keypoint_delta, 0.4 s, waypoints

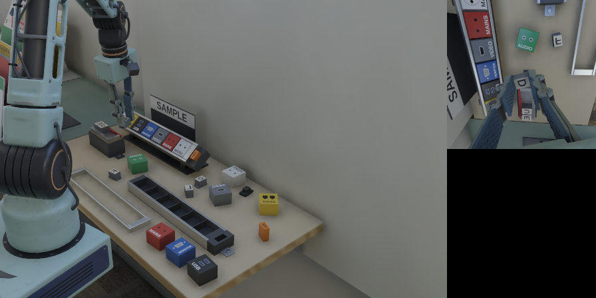R -256 599 1287, 4 99 11, -56 11 -82, 25. Base. Camera 744, 1 48 88, 100 -2 0

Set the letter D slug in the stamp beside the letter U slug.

R449541546490502482511497528
